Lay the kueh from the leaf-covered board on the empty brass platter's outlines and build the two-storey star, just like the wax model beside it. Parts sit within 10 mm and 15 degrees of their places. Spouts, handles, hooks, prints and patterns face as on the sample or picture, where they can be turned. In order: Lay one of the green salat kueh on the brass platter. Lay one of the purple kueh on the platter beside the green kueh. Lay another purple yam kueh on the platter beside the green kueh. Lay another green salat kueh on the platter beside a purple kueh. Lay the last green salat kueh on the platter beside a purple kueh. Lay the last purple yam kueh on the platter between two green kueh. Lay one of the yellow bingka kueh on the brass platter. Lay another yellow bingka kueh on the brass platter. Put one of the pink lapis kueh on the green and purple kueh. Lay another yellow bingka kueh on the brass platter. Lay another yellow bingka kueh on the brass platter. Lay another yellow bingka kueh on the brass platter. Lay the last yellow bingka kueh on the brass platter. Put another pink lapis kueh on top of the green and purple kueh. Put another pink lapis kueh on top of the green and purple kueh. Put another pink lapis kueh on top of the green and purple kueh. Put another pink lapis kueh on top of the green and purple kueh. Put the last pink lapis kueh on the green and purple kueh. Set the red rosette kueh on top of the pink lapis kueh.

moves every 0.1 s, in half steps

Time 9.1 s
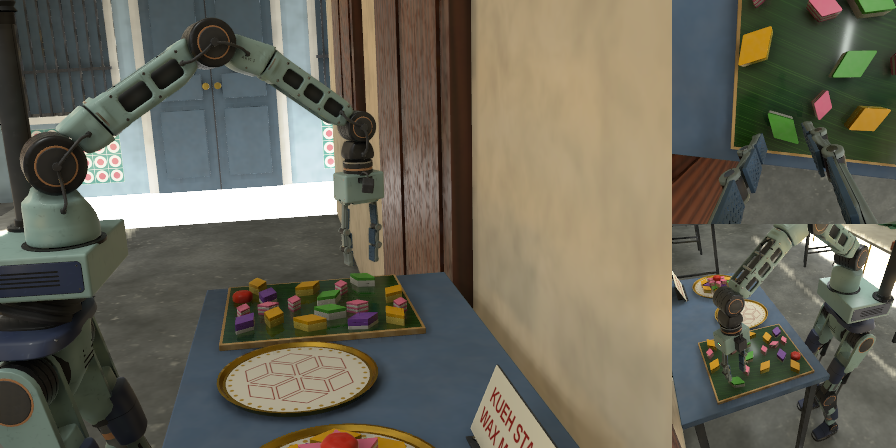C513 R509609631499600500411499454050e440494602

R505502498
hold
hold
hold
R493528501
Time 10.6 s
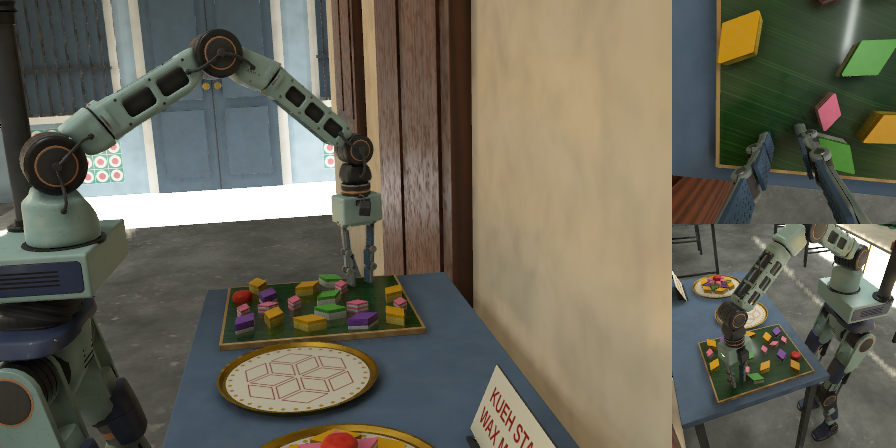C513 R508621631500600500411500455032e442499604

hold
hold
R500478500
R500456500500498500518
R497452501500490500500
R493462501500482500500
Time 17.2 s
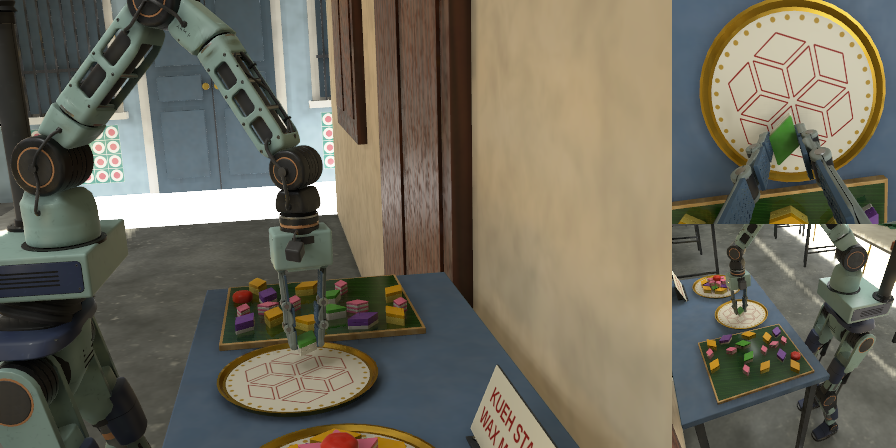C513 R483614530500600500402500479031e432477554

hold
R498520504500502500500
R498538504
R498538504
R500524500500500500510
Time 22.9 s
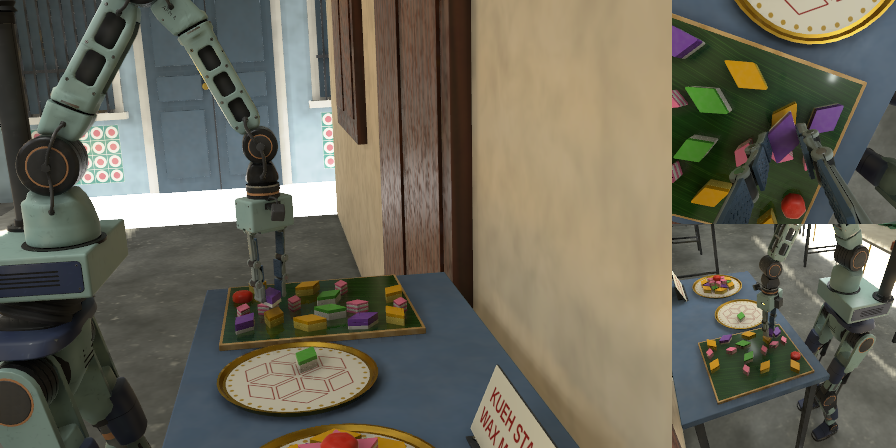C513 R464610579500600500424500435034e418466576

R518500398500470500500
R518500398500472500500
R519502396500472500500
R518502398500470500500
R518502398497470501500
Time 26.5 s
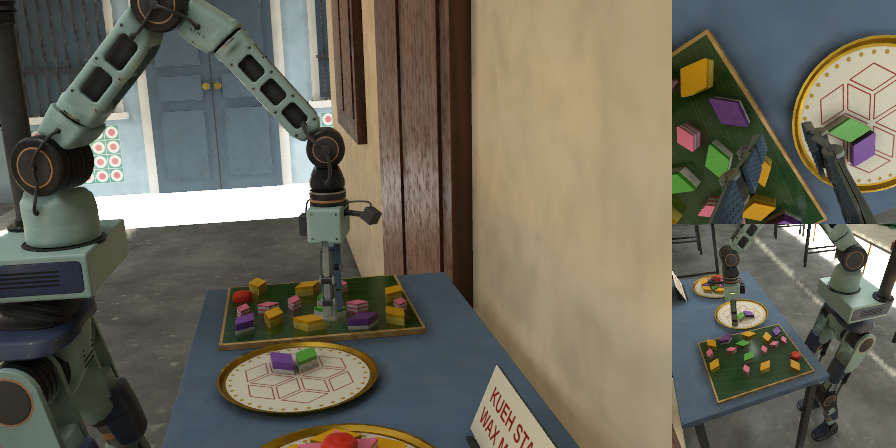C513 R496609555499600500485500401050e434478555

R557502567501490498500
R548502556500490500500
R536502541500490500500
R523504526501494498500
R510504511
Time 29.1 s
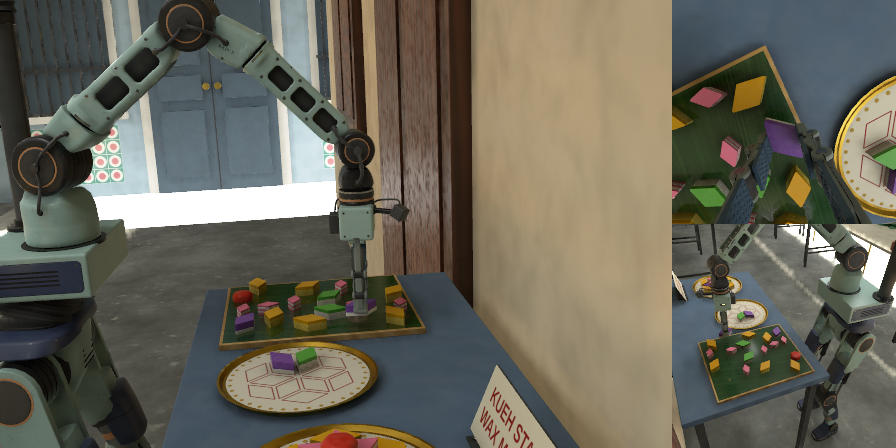C513 R507612566500600500492500400034e440485559

R471490426500512500500
R465496410499514502500
R463500401499514502500
R462502398500514500500
R461502400500512500500
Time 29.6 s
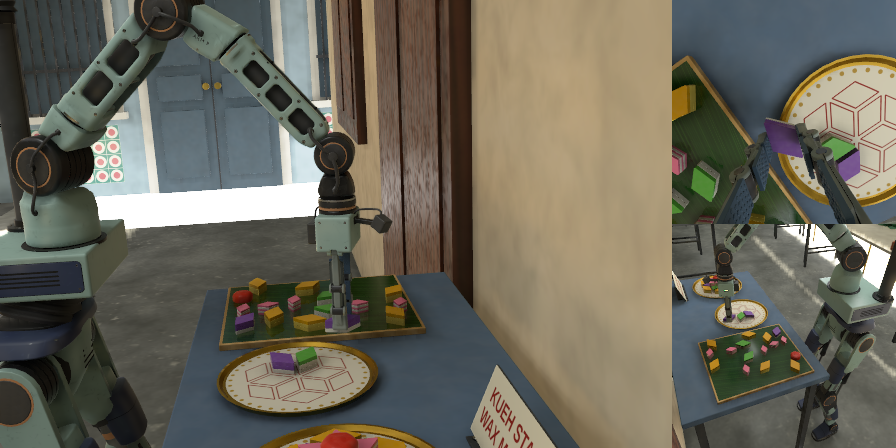C513 R497611542500600500480500402034e434481549

R465504410500512500500
R470508424499514502500
R478512443499512502500
R487516463500508500500
R493510481
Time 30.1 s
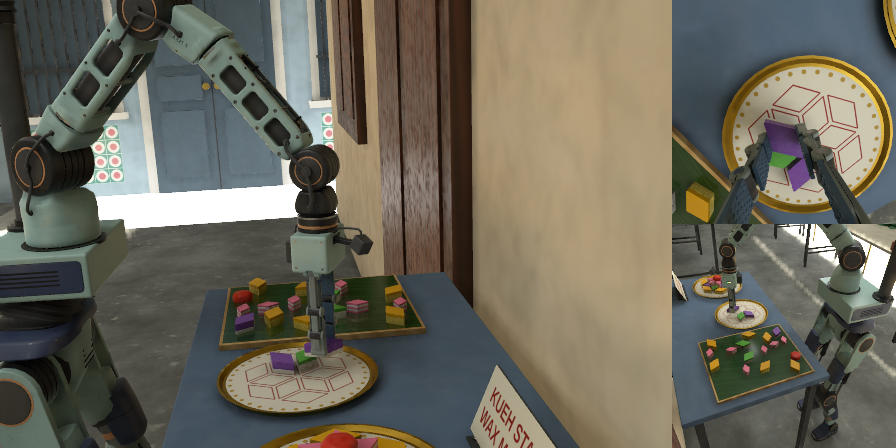C513 R490613523500600500469500405034e432481540

hold
hold
hold
R502520501
R502538501
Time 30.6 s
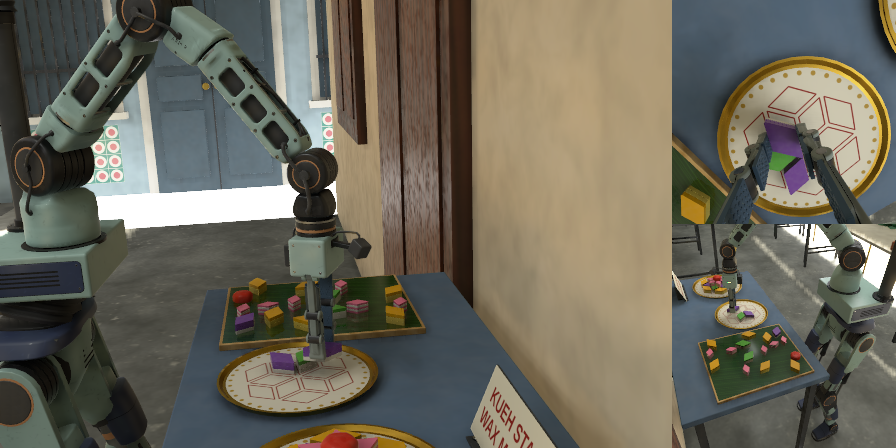C513 R490615522500600500469500405034e432482540

R500538500
R500524500500500500507
R500512500
R500504500
hold
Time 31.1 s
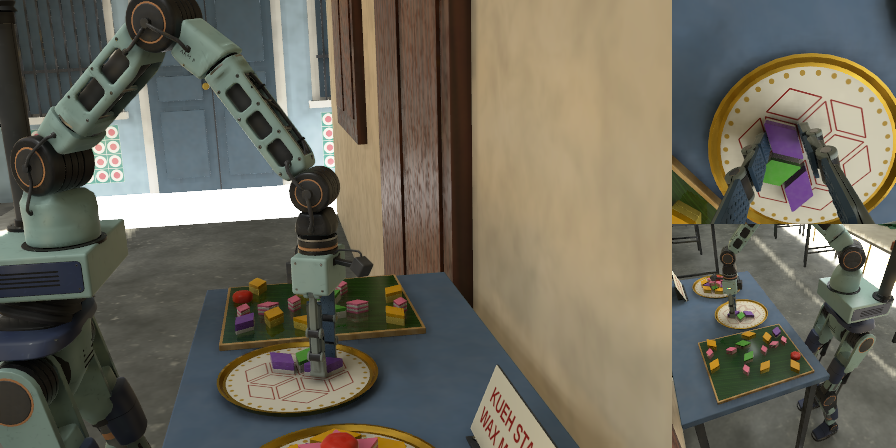C513 R490621522500600500469500405041e435486539

R500496500
R500474500
R501452503500500500509
R501448516500504500500
R500456533500508500500e480472519
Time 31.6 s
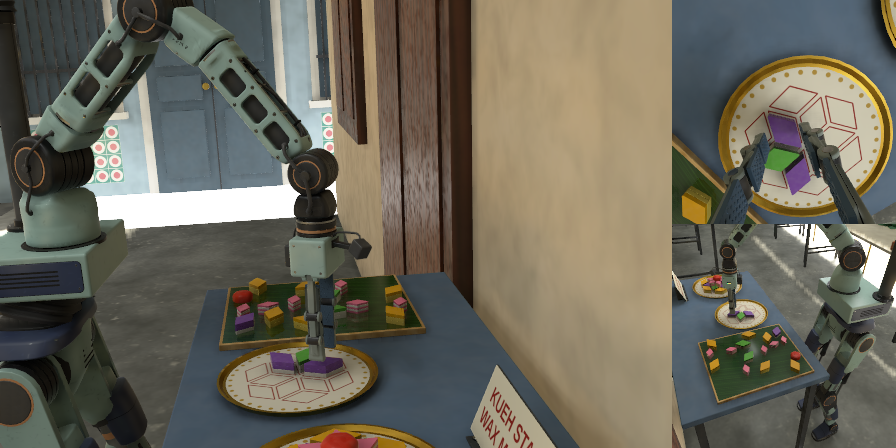C513 R490613524500600500468500405048e432481541

R502472556500512500500
R501484578500516500500
R504494595500516500500
R502496603500516500500
R504498604500516500500
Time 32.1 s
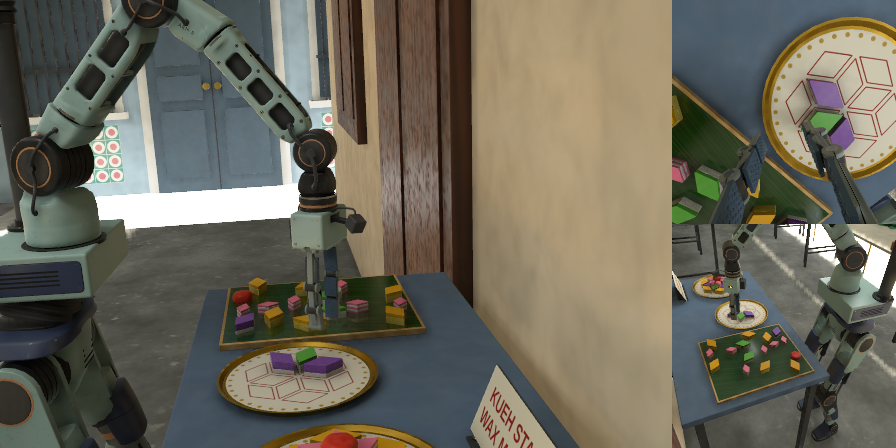C513 R491609545500600500455500411050e430476553

R502500607500518500500
R503502606500516500500
R504500604500516500500
R503502592500516500500
R502502580502516501500
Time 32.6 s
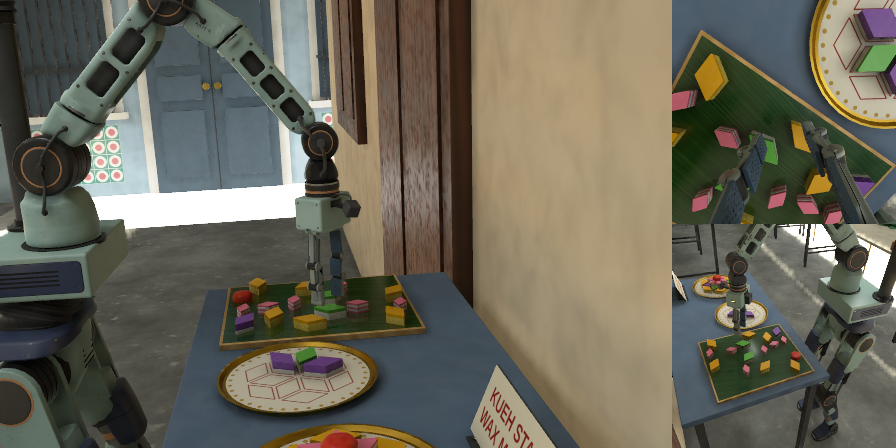C513 R492609573500600499442499419050e432475569

R500504560502514501500
R502504538500510500500
R502504519
hold
hold
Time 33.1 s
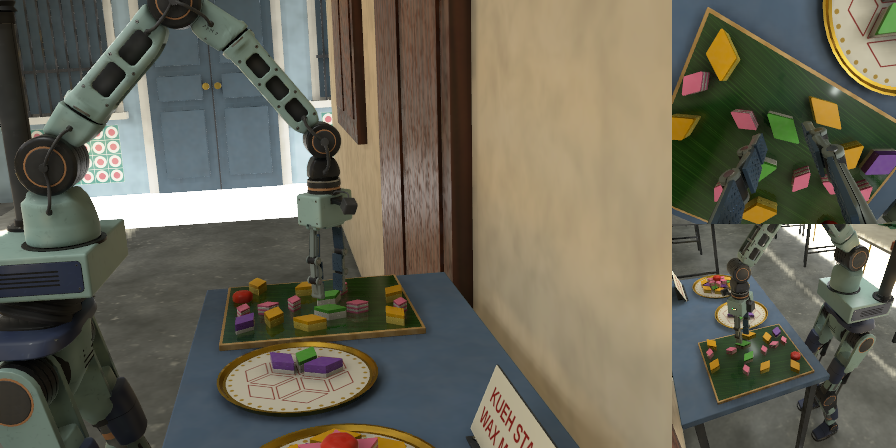C513 R492610583500600499436499424050e433476575

hold
R500522500501500498493
R500544500
R498548499
R500538500
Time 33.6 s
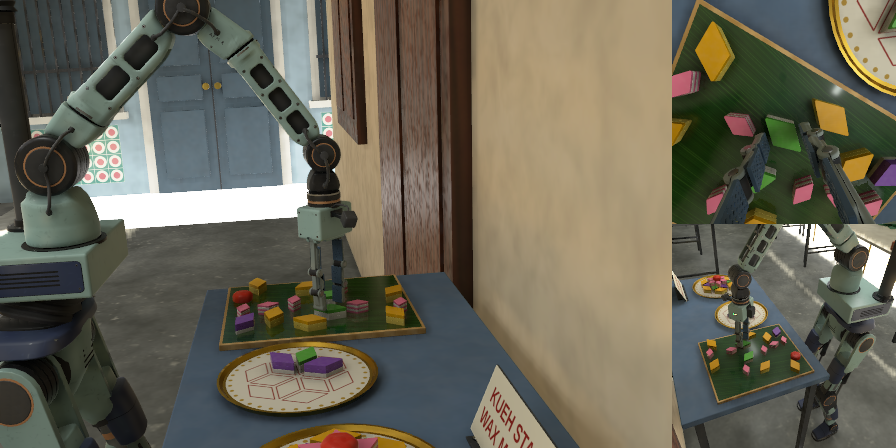C513 R492617583500600500436500424043e436480575

R500522500
hold
hold
R500500500500500500488
R500500500
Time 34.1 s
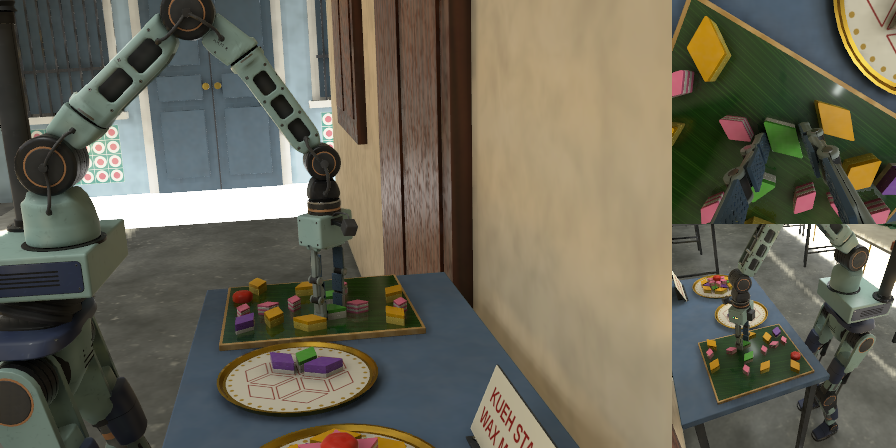C513 R492620583500600500436500424041e438481575

hold
hold
hold
hold
R500476500
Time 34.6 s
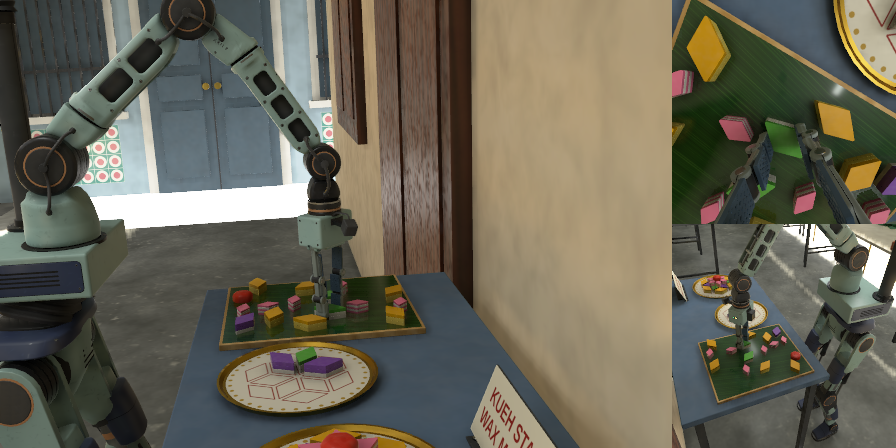C513 R492620583500600500436500424032e438481575

R499456497
R498456486500506500500
R498472468500512500500
R496486443501518503500
R495492422501522503500
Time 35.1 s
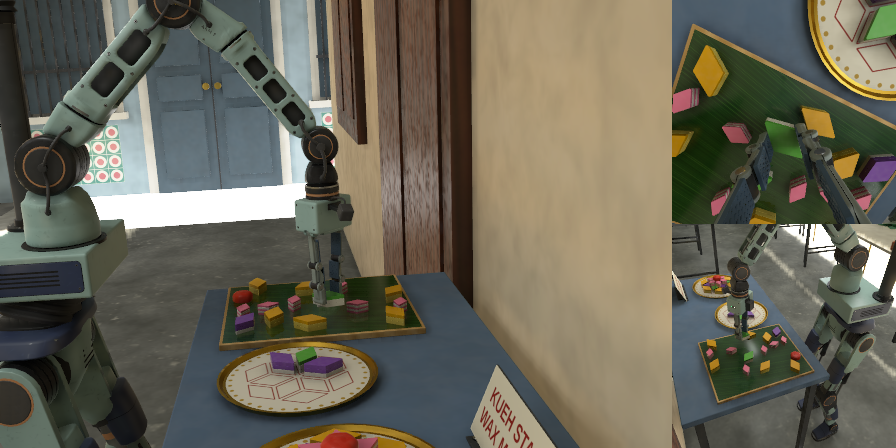C513 R491611576500600500430500429032e433476572

R494496406500524500500e496494454
R493498399500526500500
R493500395500526500500
R493500395498524499500
R492500396498524499500
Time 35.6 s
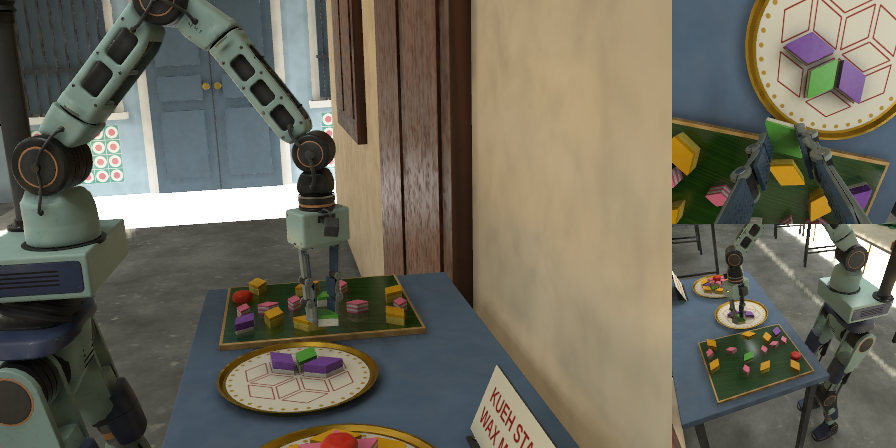C513 R489610549500600500415500447032e432476560

R494502397500524500500
R493504395499524502500
R494504397497524501500
R493504408498524499500
R493508421498524499500
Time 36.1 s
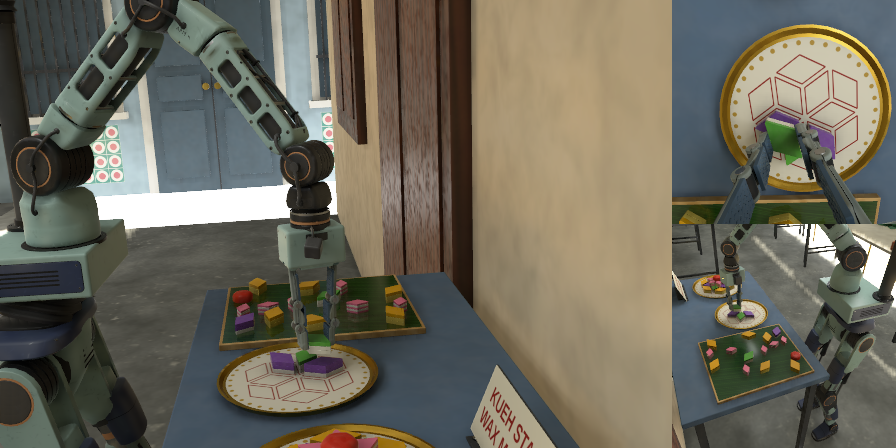C513 R487611522500600500405500468032e433479548

R495512440498520499500
R498516463500516500500
R500508482
hold
R500500500
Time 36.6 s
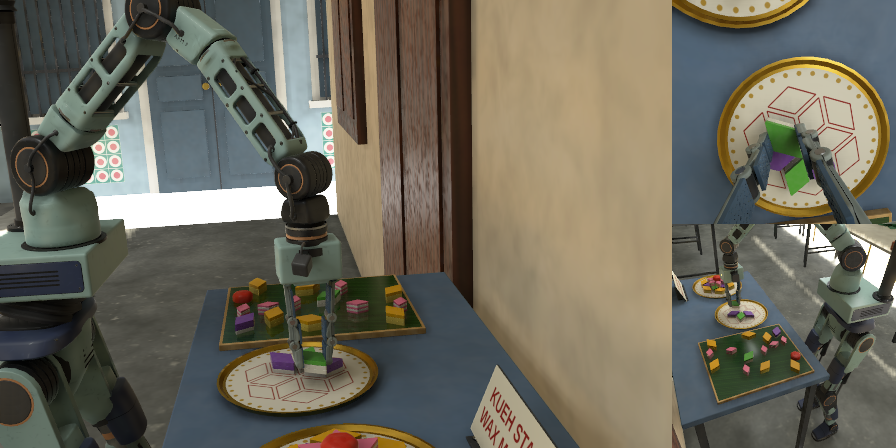C513 R487614512500600500402500479032e434482544

hold
R500504500
R499520502
R499536502
R500536500
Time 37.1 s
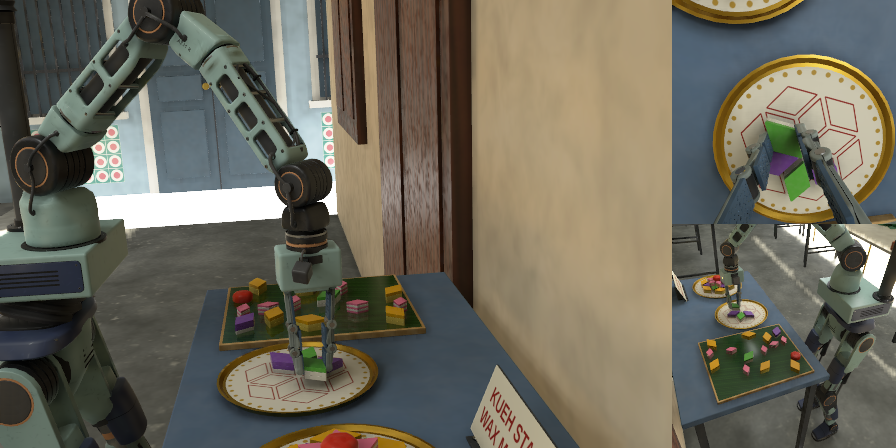C513 R487618512500600500402500479032e436484543

R500526500500502500509
R500512500
hold
R500500500
R500496500
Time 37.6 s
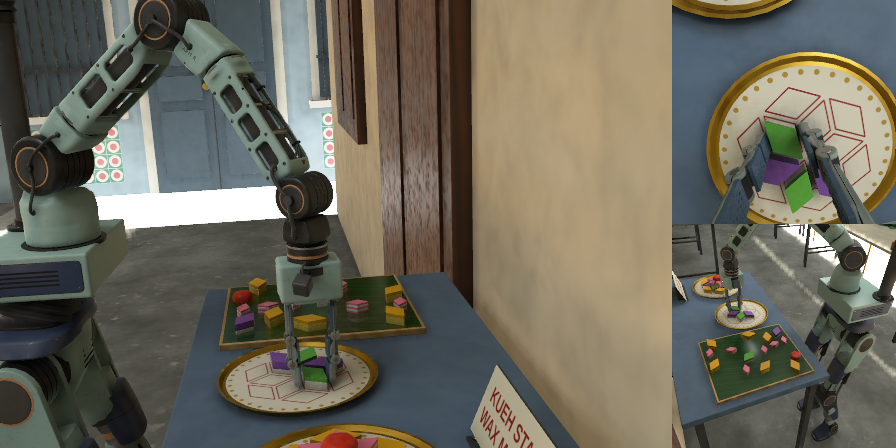C513 R487621512500600500402500480041e437486542

R500474500
R501450503500500500509
R502446514500502500500
R501458531500506500500
R501474554500510500500
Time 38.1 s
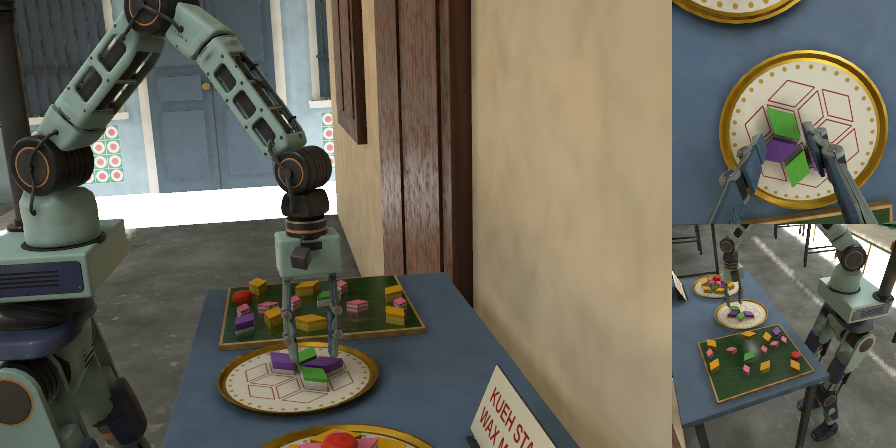C513 R487611516500600500402500482050e433480547

R504484575500514500500
R504492590500514500500
R504496599500514500500e494486550
R505498600500514500500e496490549
R506500603500514500500e499494553
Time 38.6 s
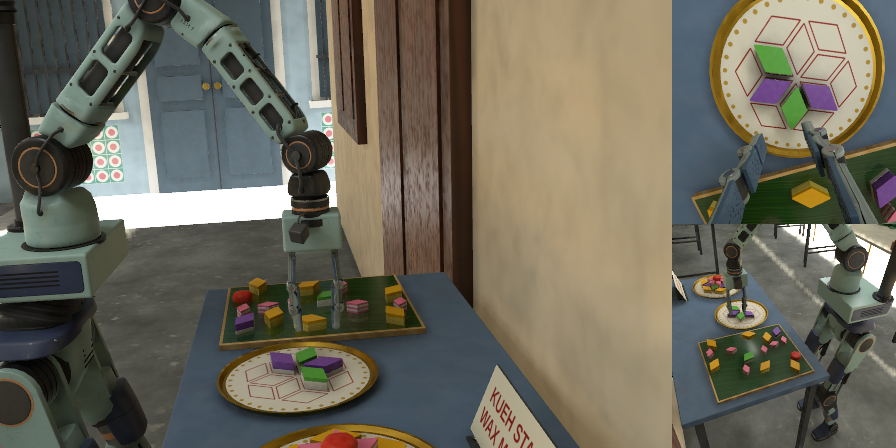C513 R488609540500600500400500495050e431475560

R505500602500514500500
R504500599500514500500
R505500602502514501500
R505500600502514501500
R505500602500514500500
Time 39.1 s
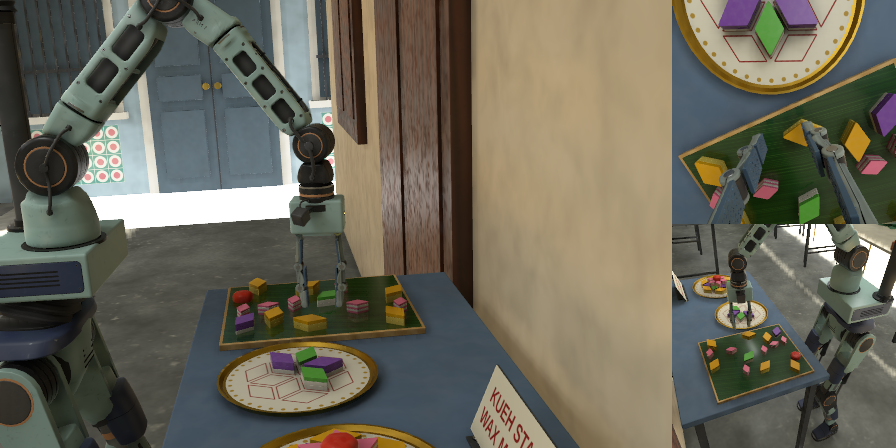C513 R489609568500600500400500508050e431475575

R503500601500514500500
R503502601501514498500
R505502600501514498500
R505502591500514500500
R503502577500514500500
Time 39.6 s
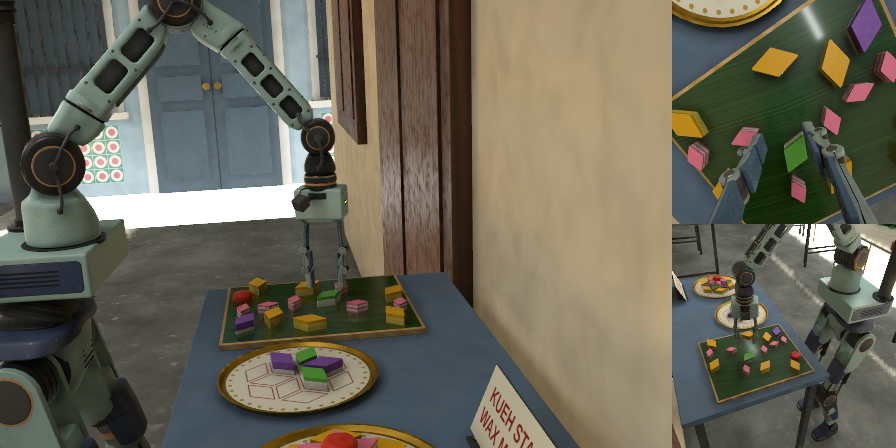C513 R490609594500600499402500522050e429477591

R504504557503512499500
R502504537502508501500
R501502516
R500502504
R500500500501500498500
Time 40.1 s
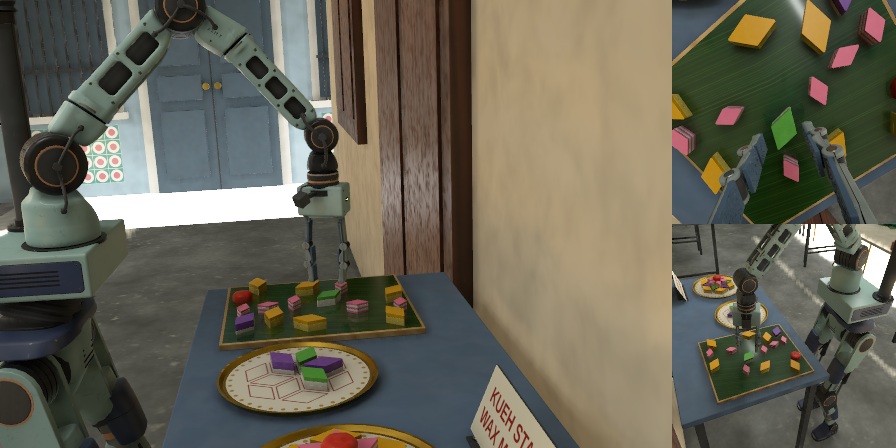C513 R491610603499600500404499528050e429479596

hold
hold
R500522500
R500542500
R499548502
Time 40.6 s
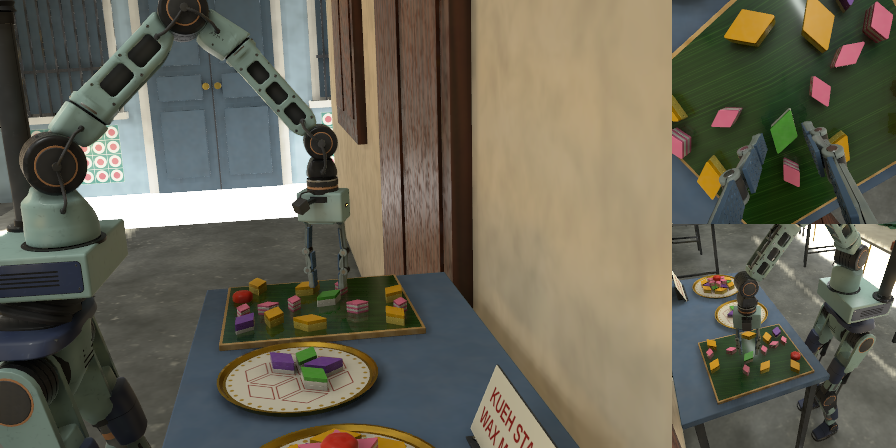C513 R491614603500600500404500528050e431481596

R499538502
R498522499
hold
R500500500
R500500500500500500481
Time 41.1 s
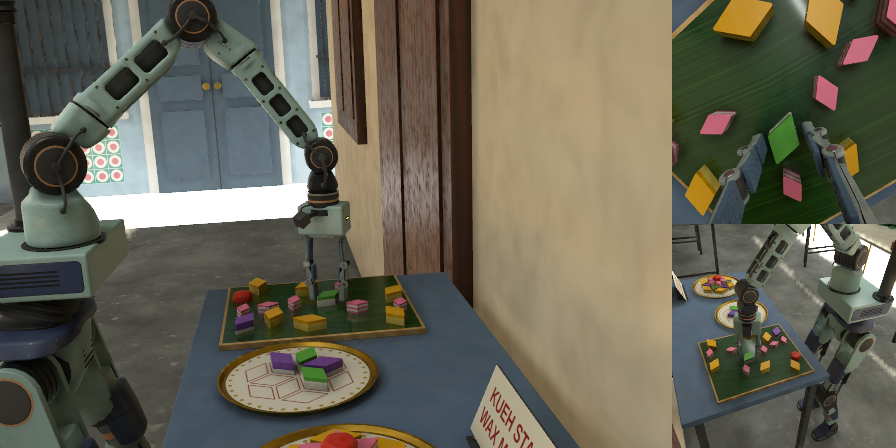C513 R491620603500600500404500528050e434484597

hold
hold
R500500500
hold
hold
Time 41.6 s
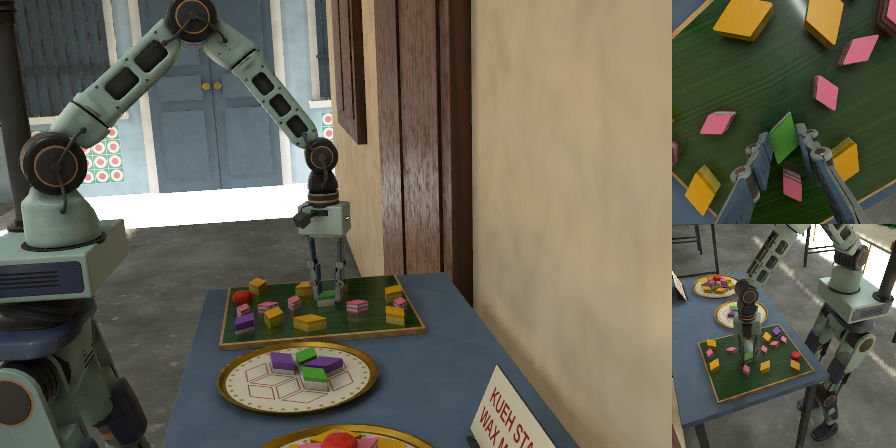C513 R491620603500600500404500528032e434484597

R500476500
R499456497
R496456485500504500500
R491472467500510500500
R486484440500514500500
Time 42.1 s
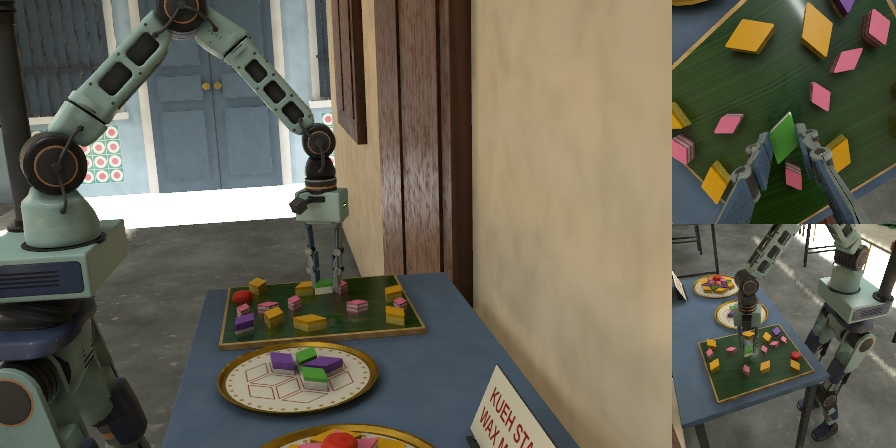C513 R490612600500600500405500531032e430479595

R481490420500516500500
R475496404499518502500e496480452
R474498397499518502500
R473500390500518500500
R473498390500518500500
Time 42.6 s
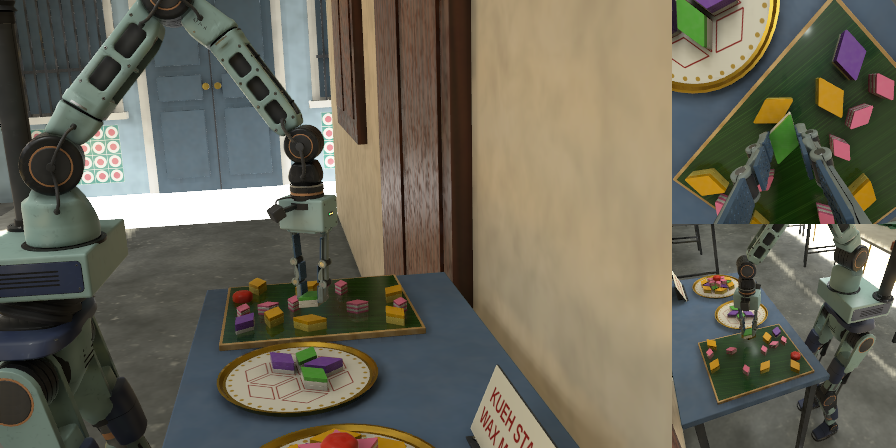C513 R483610574500600500411500546032e428473582

R470500391499518502500
R473500394499518502500
R473502394500516500500
R473502390498518499500
R471502389498518499500
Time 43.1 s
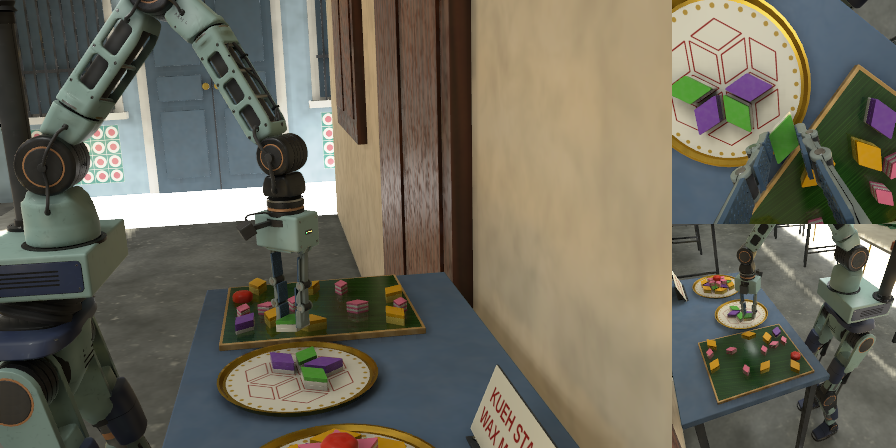C513 R476611544500600500421500561032e428472568

R473504394499518502500
R474506401499518502500
R480508417498516499500
R485510439498514499500
R488514459500512500500
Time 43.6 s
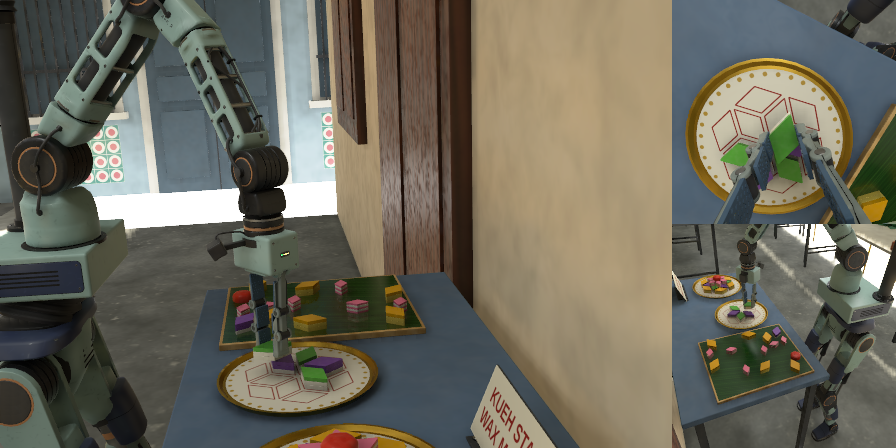C513 R470612520500600500431500572032e429474556

R495510482
R500504496
hold
hold
R500520500
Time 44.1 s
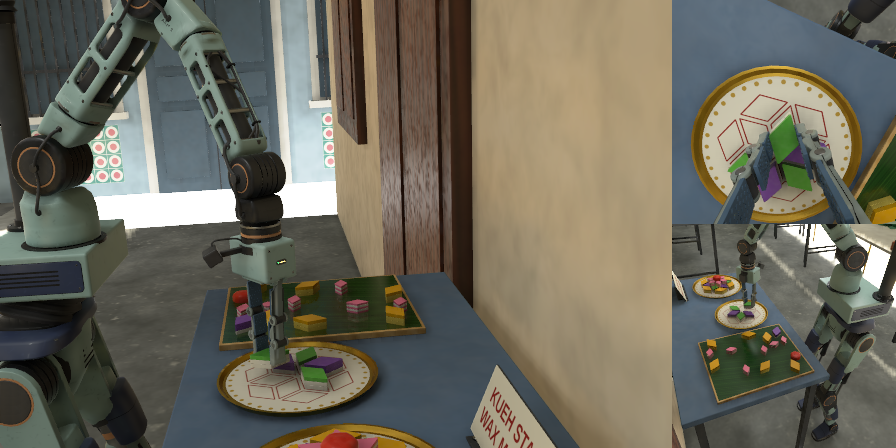C513 R469614518500600500433500574032e430475554

R502538501
R502538501
R502524501500500500510
R499510502
hold
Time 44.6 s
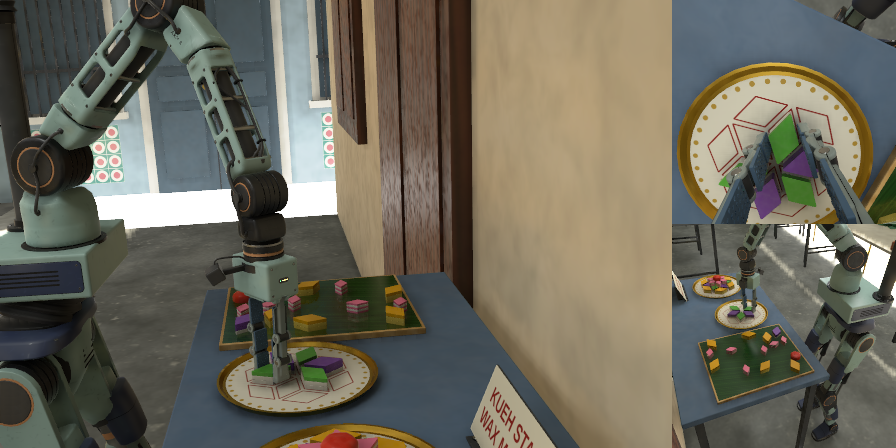C513 R469621518500600500433500574042e434479552

hold
R500496500
R500474500
R499452502500500500512
R496448513500496500500
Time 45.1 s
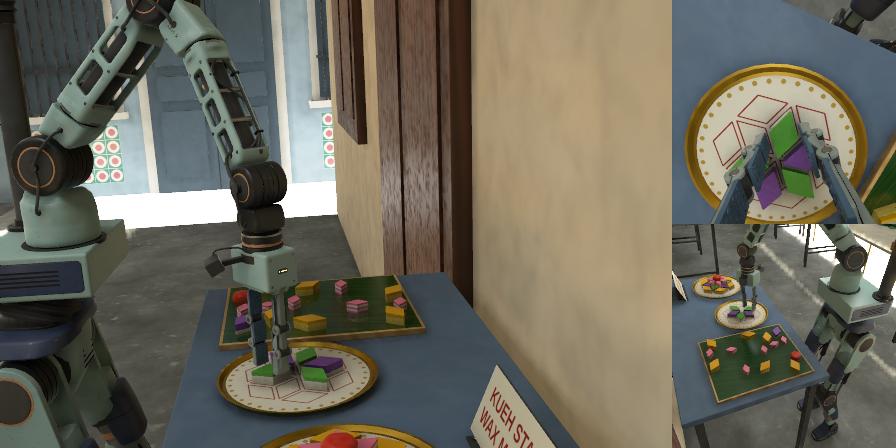C513 R469616518500600500433500574042e431476554

R491458529500492500500
R482474551500488500500
R474486568500484500500
R469492583499482502500
R469496589499482502500
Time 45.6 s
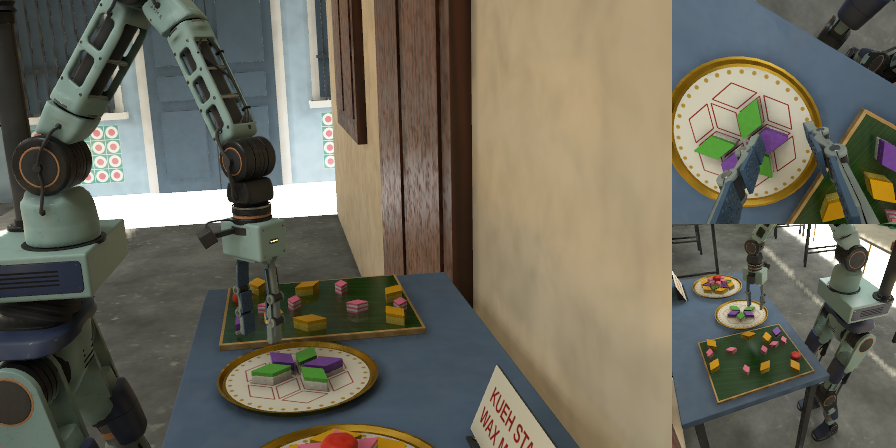C513 R464609533500600500424500565054e422468563

R468500591502482501500
R466500595502482501500
R467500593500484500500e468482529
R468500591500482500500e469486527
R470500581502482501500e475490528
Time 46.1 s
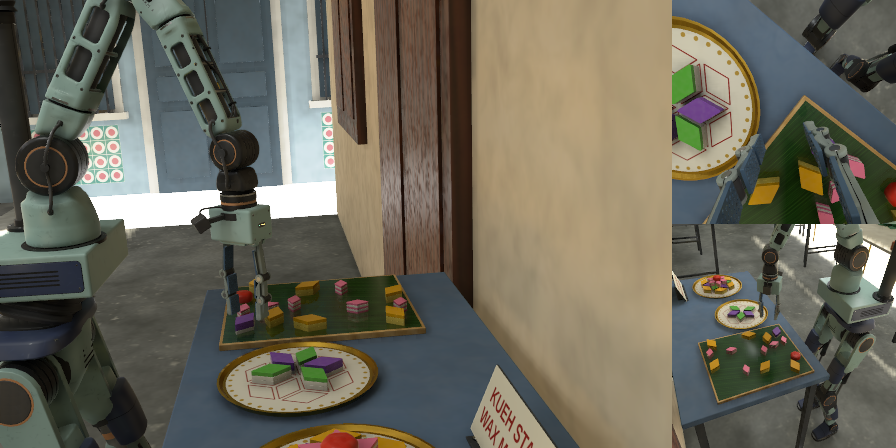C513 R455609558500600499414501552054e414463573

R475502572502484501500
R481504553502486501500
R488504534502488501500
R495502515
hold
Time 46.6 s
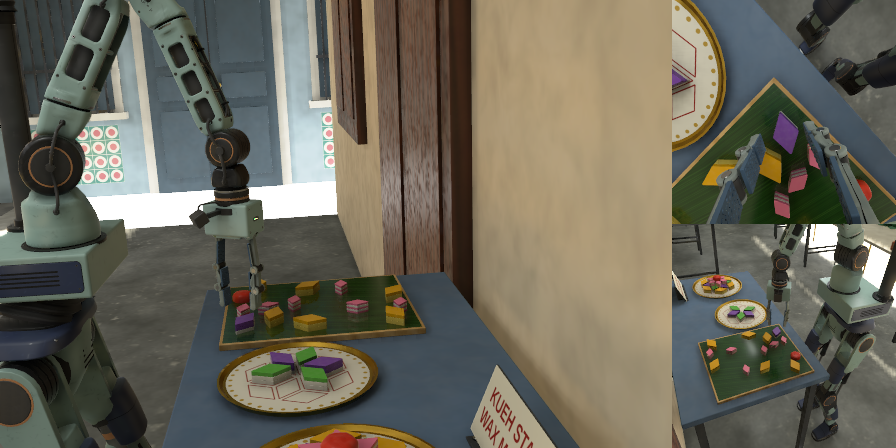C513 R450610571500600500409500541054e411462578

hold
R499522502
R499544502
R500548500
R500540500
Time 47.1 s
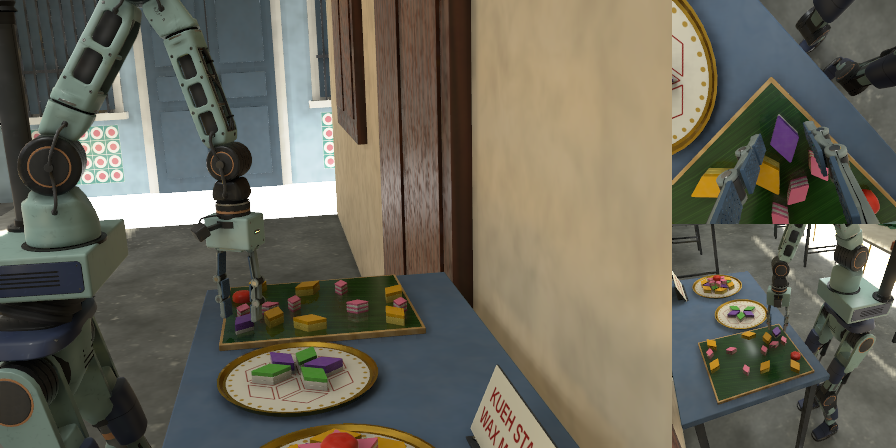C513 R450617571500600500409500542054e418466577

R500522500
hold
hold
R500500500500500500483
hold
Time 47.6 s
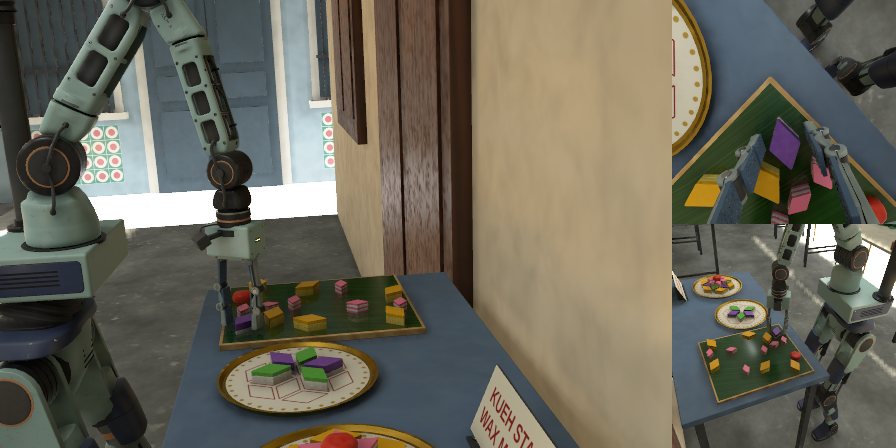C513 R450620571500600500409500542054e421468577

R500500500
hold
hold
hold
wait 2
R500474500
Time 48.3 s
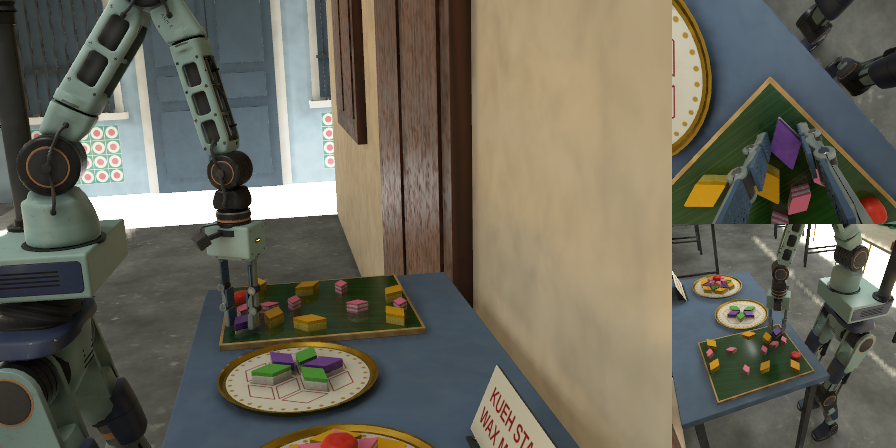C513 R450620571500600500409500542038e421468577

R501452498
R504454487500498500500
R512472470
R522486449500498500500
R528492431500496500500
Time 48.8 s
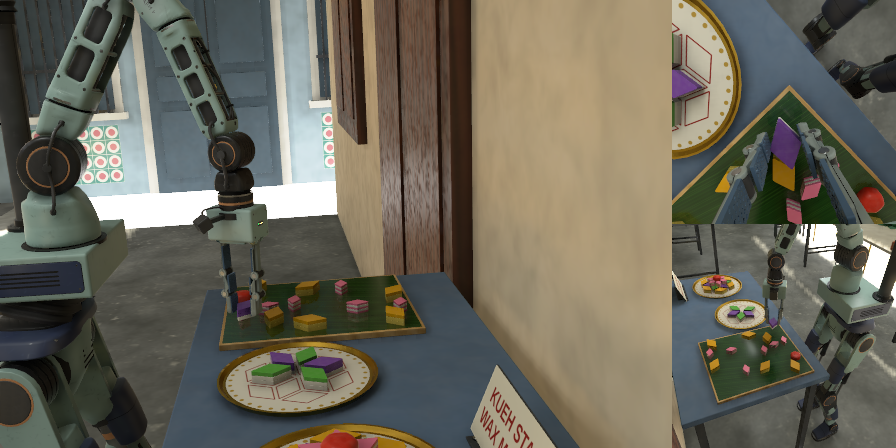C513 R453611563500600500408500540038e414463575

R531496417500496500500
R537500409500496500500
R538502405500496500500
R538502405500496500500
R538500407498496499500
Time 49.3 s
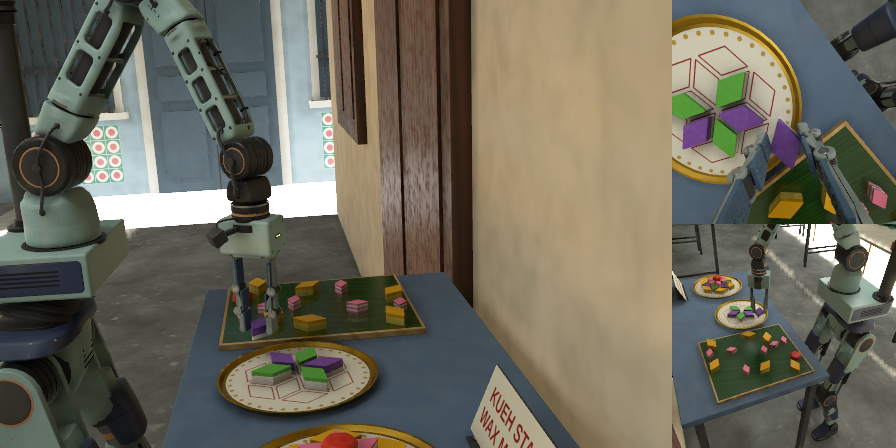C513 R463610538500600501407500536038e421467562

R538502407498496499500
R538504407498496499500
R537504409498496499500
R532504418500496500500
R530508428500496500500
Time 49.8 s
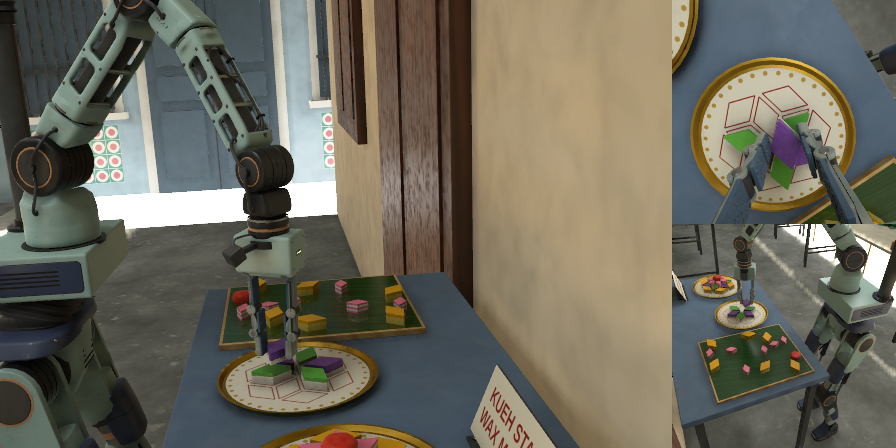C513 R473611514500600501405499532038e428474550

R523514447
R513516468498498499500
R507510486
hold
hold
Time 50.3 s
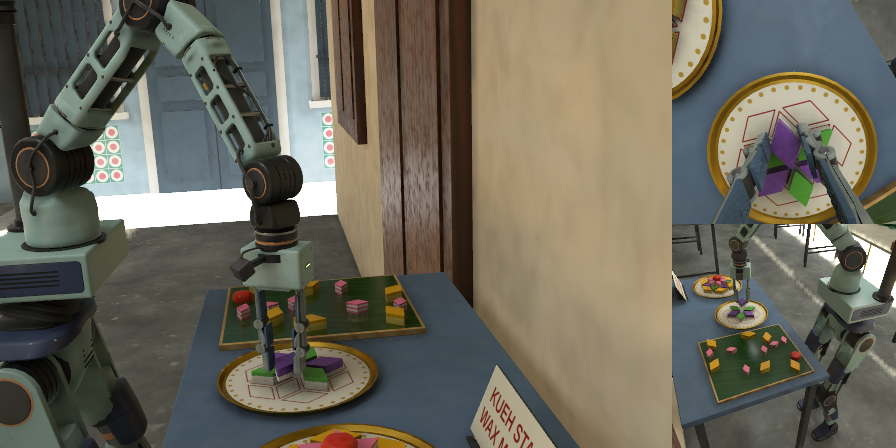C513 R476614508500600500405500531038e431479545

R500498500
hold
hold
R498520499e504508487
R499538497
R499536497
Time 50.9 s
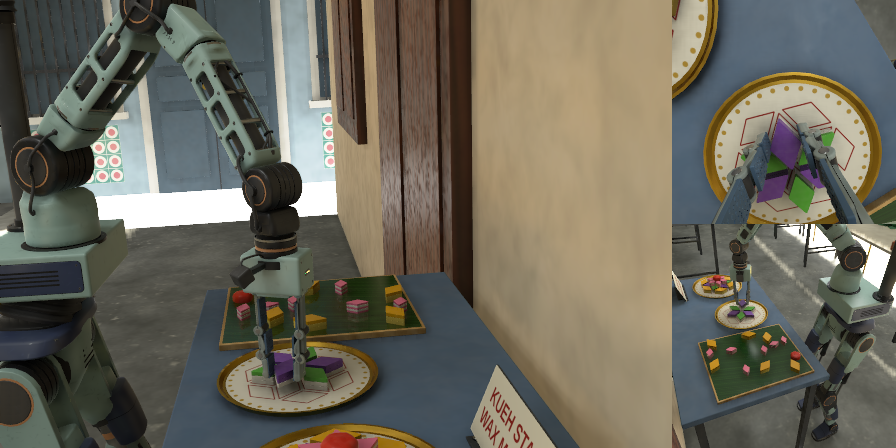C513 R475618507500600500405500531038e433481543

R500524500500500500508
hold
hold
R500500500
R500496500
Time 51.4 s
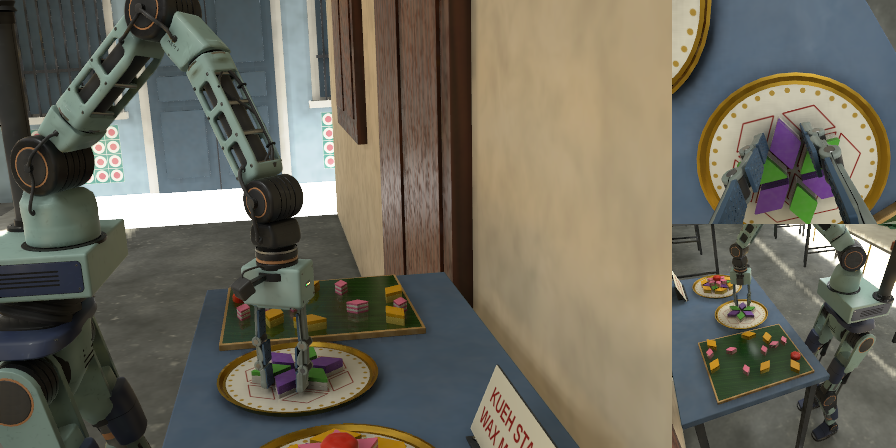C513 R475621507500600500405500531046e434483542

R500476500
R501452503500500500536
R501448516500498500500
R503456535500496500500
R507472561500496500500
